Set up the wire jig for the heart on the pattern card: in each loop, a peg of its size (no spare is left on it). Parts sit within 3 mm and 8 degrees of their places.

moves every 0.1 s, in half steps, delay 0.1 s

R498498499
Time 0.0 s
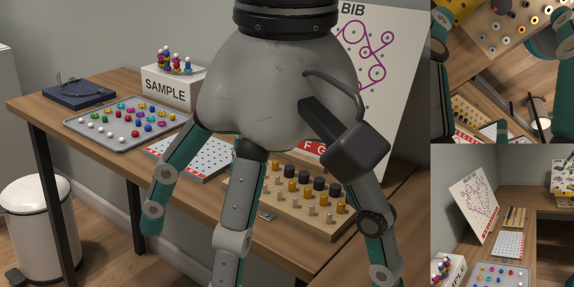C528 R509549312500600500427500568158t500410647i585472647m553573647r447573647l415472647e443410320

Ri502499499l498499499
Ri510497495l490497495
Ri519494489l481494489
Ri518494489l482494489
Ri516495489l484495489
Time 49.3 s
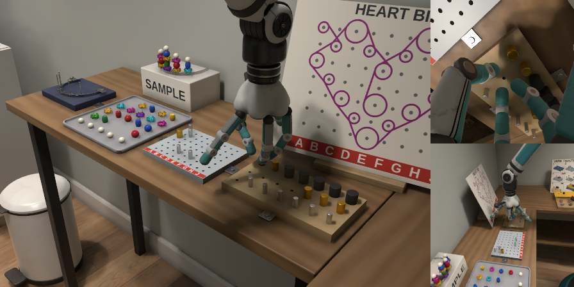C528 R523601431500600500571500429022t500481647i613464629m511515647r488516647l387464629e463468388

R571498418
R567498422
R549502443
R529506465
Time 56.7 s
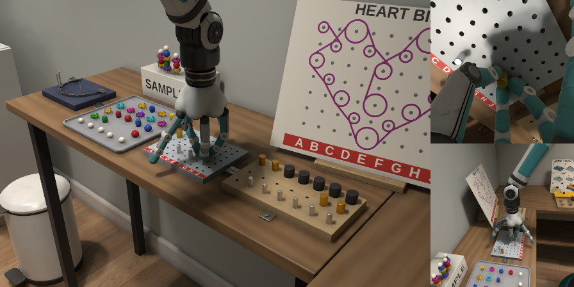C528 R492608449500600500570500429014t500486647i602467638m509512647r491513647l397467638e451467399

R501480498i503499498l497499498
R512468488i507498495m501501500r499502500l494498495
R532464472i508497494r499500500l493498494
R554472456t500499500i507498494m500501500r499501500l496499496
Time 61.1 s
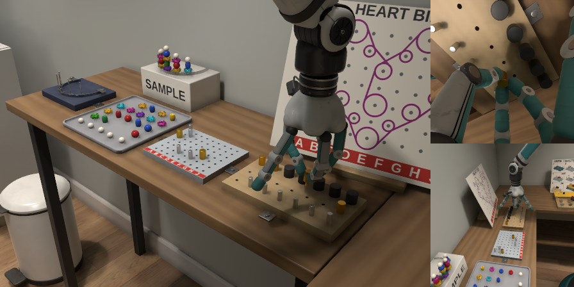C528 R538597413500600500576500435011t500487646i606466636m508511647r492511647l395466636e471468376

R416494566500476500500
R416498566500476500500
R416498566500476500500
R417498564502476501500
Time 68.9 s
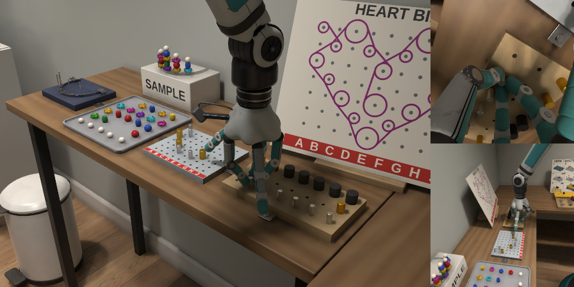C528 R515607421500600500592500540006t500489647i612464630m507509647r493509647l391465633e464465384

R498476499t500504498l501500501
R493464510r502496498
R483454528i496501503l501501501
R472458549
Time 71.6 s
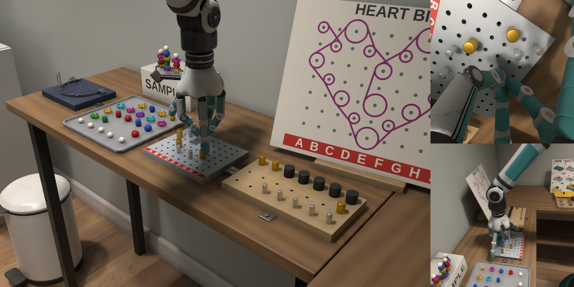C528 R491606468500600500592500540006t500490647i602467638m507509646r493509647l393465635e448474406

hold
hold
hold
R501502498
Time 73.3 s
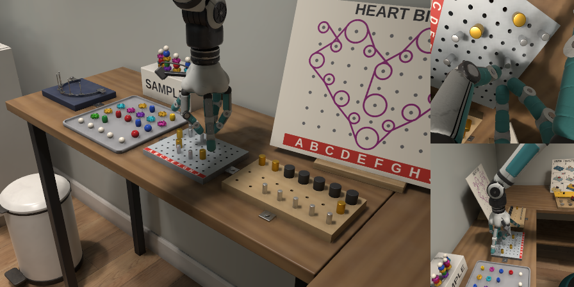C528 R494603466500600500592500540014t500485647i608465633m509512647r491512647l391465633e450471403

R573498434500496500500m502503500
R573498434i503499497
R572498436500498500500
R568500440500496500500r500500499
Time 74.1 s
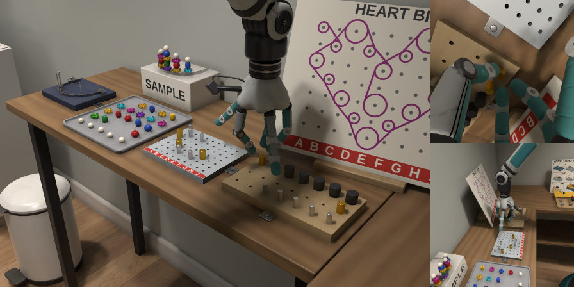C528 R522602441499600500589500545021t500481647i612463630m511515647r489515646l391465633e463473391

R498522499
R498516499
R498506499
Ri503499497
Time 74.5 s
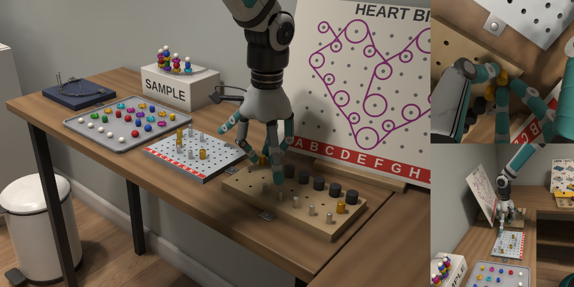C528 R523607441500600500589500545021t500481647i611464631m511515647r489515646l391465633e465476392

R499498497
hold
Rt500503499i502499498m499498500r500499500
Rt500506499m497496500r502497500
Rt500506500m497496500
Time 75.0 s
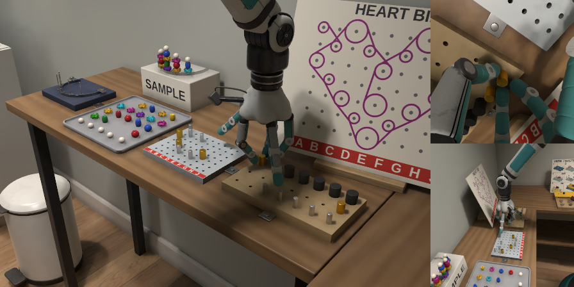C528 R523607441500600500590500545020t500483647i612464630m510515647r489515646l391465633e465476392

Rt500504500m497496500r503497500
Rt500505500m497495500r503496500
Rt500500499m500499499
Rt500502499m499498499r500499500
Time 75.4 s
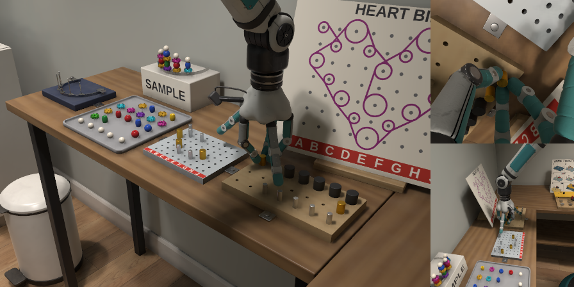C528 R523607441500600500590500545011t500487647i613463629m508511648r492512647l391465633e465476392

Rt500505497i498501502m497496497r501498498l498499498
R499496497i496501503l500500499
R498484499t500504498i496501504r502498498l501500501
R495470502i497501503
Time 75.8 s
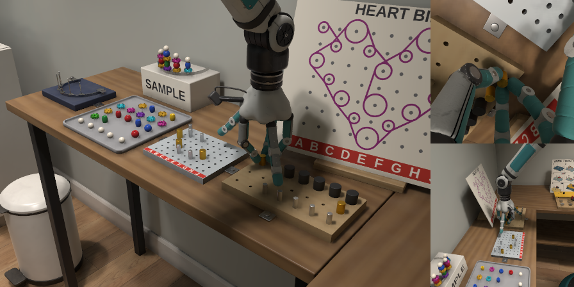C528 R523607441500600500590500545011t500487647i609465633m508511647r492511647l393465634e465476392

R477458514500502500500l500500499
R455452528500506500500
R433464543500510500500i499500500l501500501
R416484553500512500500l504502503
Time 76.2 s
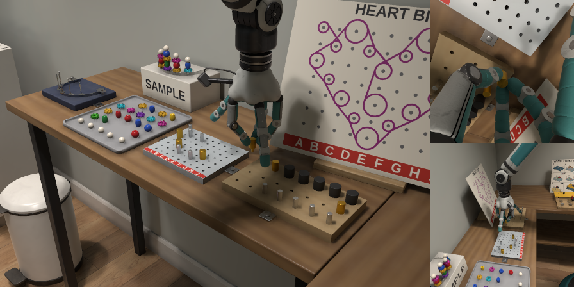C528 R516598446500600500591500542011t500487647i607465635m508511647r492511646l394465635e460469392

R410502556500512500500
R414510556500512500500l502501502
R429520547500510500500l501500501
R446528533500508500500
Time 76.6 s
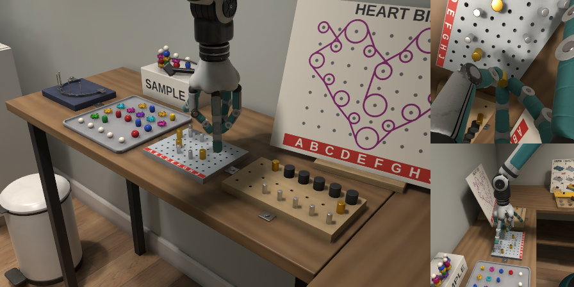C528 R497599458501600500594499533011t500487647i602466638m508511647r492511646l396467637e451466399

R471526516l499499499
R492518503502502501500l499500499
R500508496
hold
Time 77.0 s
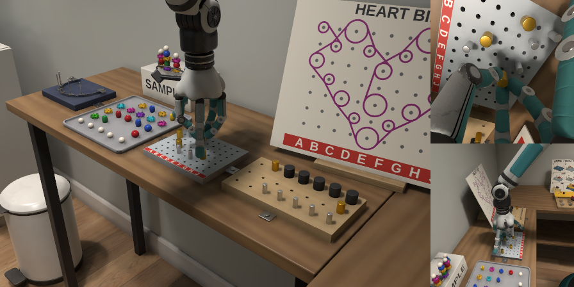C528 R492604462500600500595500530011t500487647i602467638m508511647r492511646l397466637e448470403

Rl502500501
R501498498
hold
R499500497
R498500499
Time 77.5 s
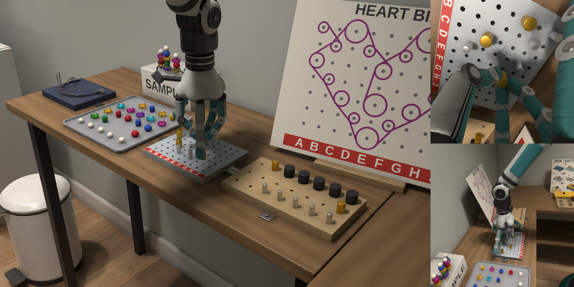C528 R492605462500600500595500530011t500487647i602467638m508511647r492511646l399467638e449470403

R498502499
R501504498
R501506498
R499506497
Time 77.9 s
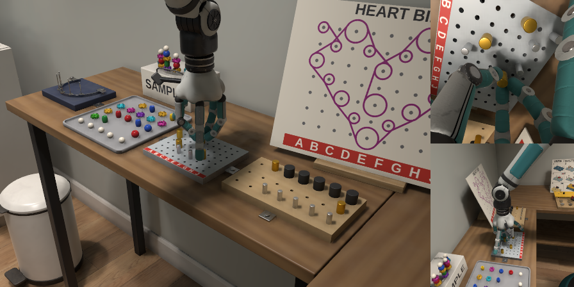C528 R491606462500600500595500530011t500487647i602467638m508511647r492511646l399467638e449470404

hold
hold
R501498498
hold
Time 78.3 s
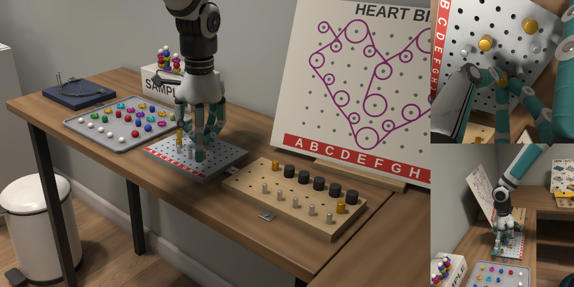C528 R491607462500600500595500530011t500487647i602467638m508511647r492511646l399467638e449471404

hold
R501502498
R501506498t500503499i504499497m498497499r501498499
R499506497t500501500i501500499m499499500r500499500
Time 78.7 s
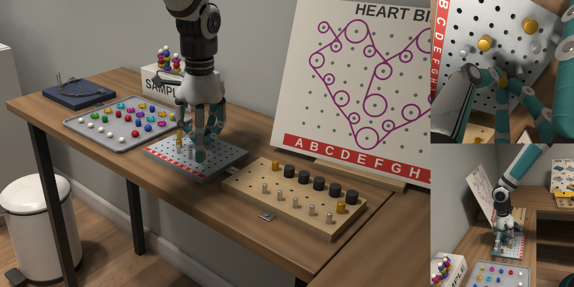C528 R491607462500600500595500530011t500487647i602467638m508511647r492511646l399467638e449471404

R499502497t500499500i500499500m500501500r500501500
Ri500499500r500501500
Ri501500499m501501500r500501500
Rt500499500i501500499m501501500r499501500
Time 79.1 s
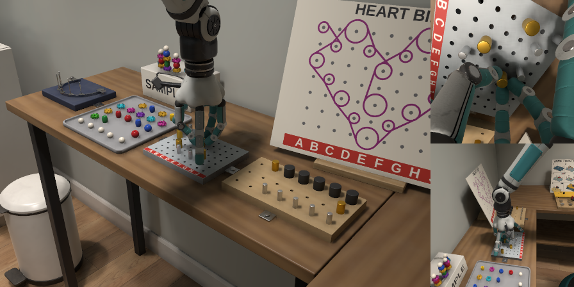C528 R491608462500600500595500530013t500486647i601466639m508512647r491512647l399467638e449472404

R501496498t500497500m502503500r498503500
R502486496t500497500i499501501
R504474495500498500500t500497500i502500499m502502500l497499498
R519466482500494500500i507498494r499500500l493498495
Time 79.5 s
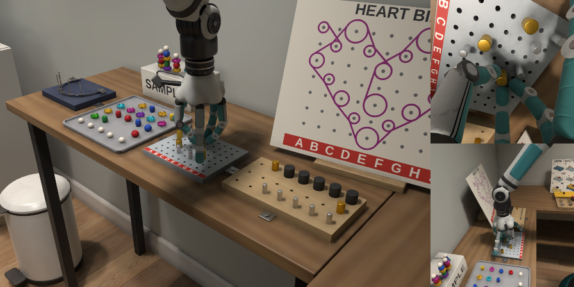C528 R492606462500600500595500531019t500483647i601467639m510515647r490515647l399467638e449471404

R538468469500490500500i508497493l491497493
R560478454500484500500t500496500i504499496m502503499r498503500l493498494
R570492445499480502500t500495500i504499496m503503499l495499496
R576498442500480500500r498503500l497499497
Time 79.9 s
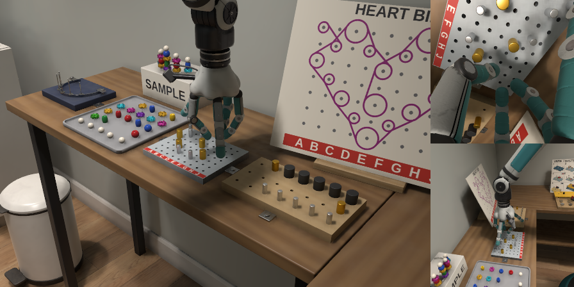C528 R501601455500600500592500540023t500480647i605466636m511516647r488516647l390464632e452468399

R576500442500480500500
R576498442500480500500
R576498442500480500500l497499497
R576498442501478498500
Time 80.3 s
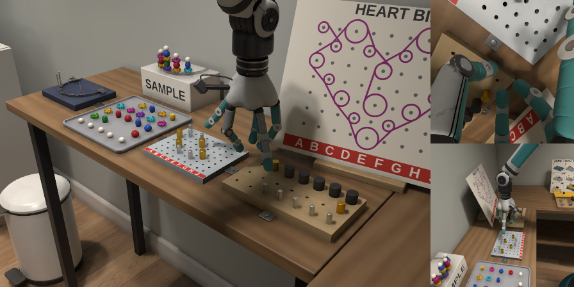C528 R518601442500600500584500554029t500477647i605466636m513518646r487518647l391464632e460470393

R572500444500480500500l496499496
R560502454498484499500
R546506465499488497500
R524514480501492498500l498499498
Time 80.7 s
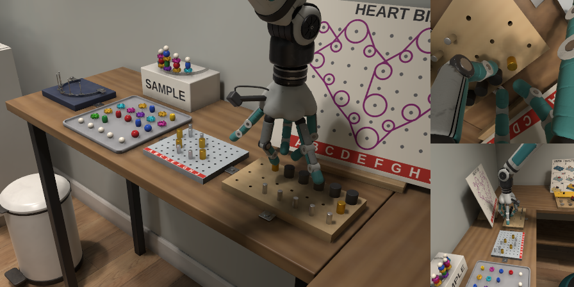C528 R533602431500600500576500565029t500477647i605466636m513518646r487518647l389464631e468474386

R506522492500498500500
R498520499l497499497
R497516501
R498508499
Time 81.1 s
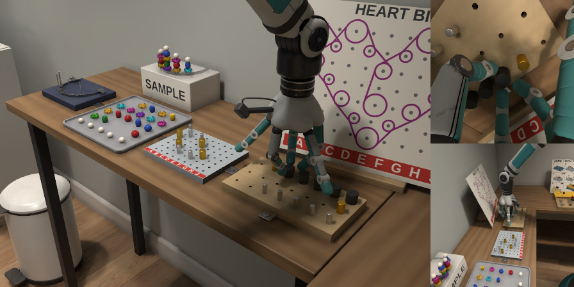C528 R535606430500600500575500567029t500477647i605466636m513518646r487518647l389464631e470478386

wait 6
R498498499
hold
hold
hold
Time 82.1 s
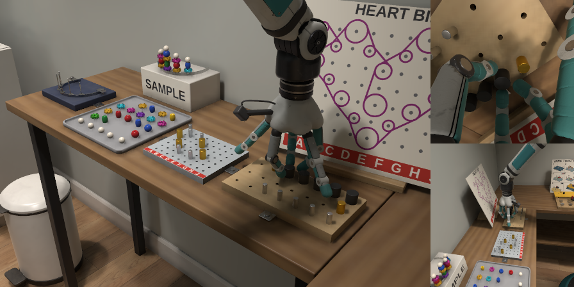C528 R535607430500600500575500566029t500477647i605466636m513518646r487518647l389464631e470478386

Rt500504500i508497493m498498500r502497500l498500498
Rt500506500m497497500r503496500
Rt500506500m497496500r503496500
Rt500506500m497496500r503496500l498499498
Rt500506500m497496500r503496500
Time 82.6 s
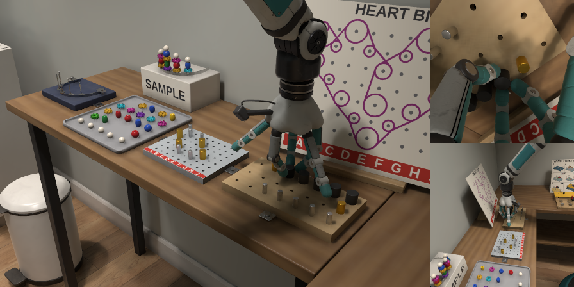C528 R535607430500600500575500566020t500483647i612463630m511515647r489515647l390464632e470478386

Rt500502499m500499500r501499499
Rt500504497i499501501m498497498r502497497l499500499
Ri497501503l502501501
R498490499i496501503l503501502
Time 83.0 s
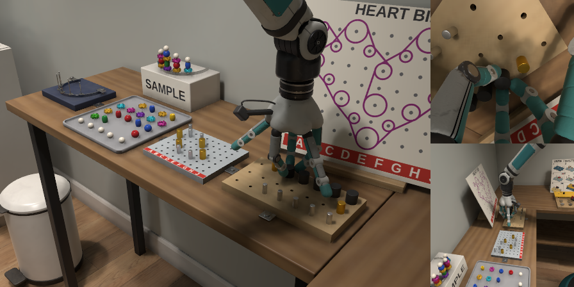C528 R535607430500600500575500566018t500484647i612464630m510514647r490514647l389464631e470478386

R498476499i496501503r502497499l502500502
R497462501i496501503
R491454505i494502504
R475458522
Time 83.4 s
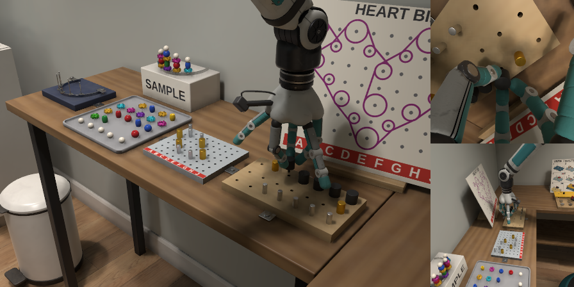C528 R534602430500600500575500566017t500484647i607465634m510514647r490514647l393465635e469475385

R455474543i496502503
R439488559l501501501
R434496565
R432498566
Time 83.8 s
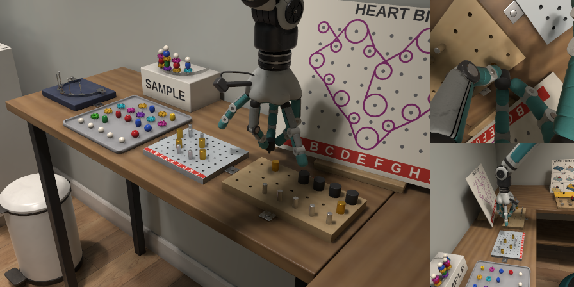C528 R524597441500600500575500566017t500484647i602467638m510514647r490514647l393465634e464470389

R432498566
R433498567
R433498567
R432502564
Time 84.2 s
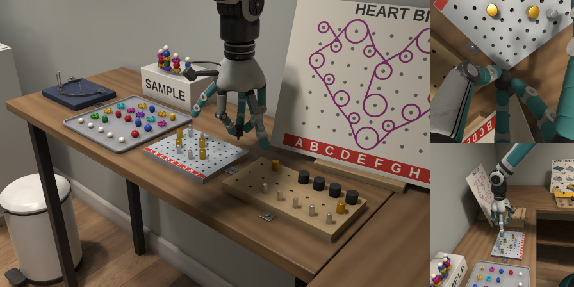C528 R509597456500600500575500566017t500484647i602467638m510514647r490514647l394466635e456470397

R432508564
R436518561
R444526554
R462526538
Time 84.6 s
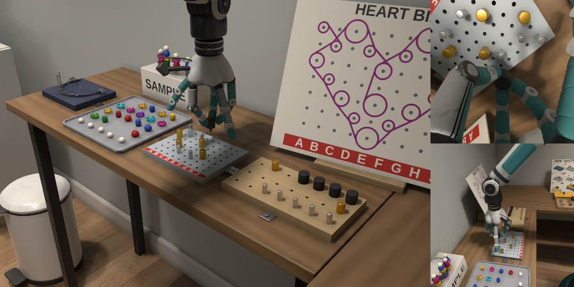C528 R495600471500600499575500566017t500484647i602467638m510514647r490514647l394466635e449473405

R482522516
R495514502
hold
hold
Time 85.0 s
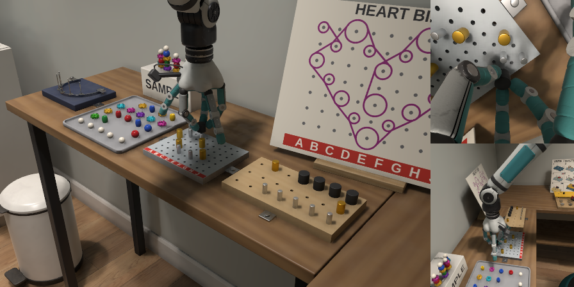C528 R491605475500600500575500566017t500484647i602467638m510514647r490514647l394466635e447477408

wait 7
R500500496
R500504496m497498498
R499506497
R501506498
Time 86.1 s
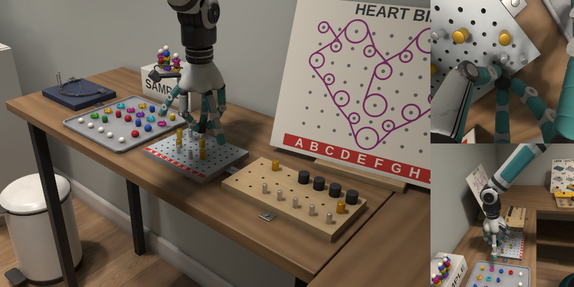C528 R491605474500600500575500566017t500484647i602467638m510514647r490514647l394466635e447478408

R501504498
hold
hold
hold
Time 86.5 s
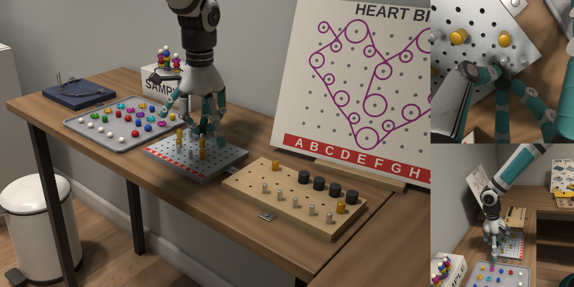C528 R491607475500600500575500566017t500484647i602467638m510514646r490514647l394466635e448479409

R499504497
R499508497t500503499m499498499r502497499
R499506497t500501500m499499500r501499500
R501502498t500499500m500501500r500501500
Rm500501500
